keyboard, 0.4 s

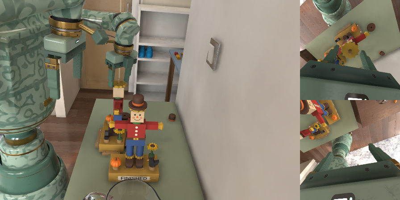R -183 241 500, -9 100 1, -12 0 -99, 110. L -89 356 782, -10 99 9, 68 1 73, 66. Base. Camera 635, 4 48 88, 100 -8 0

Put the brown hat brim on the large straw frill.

L> d5 r33 w9
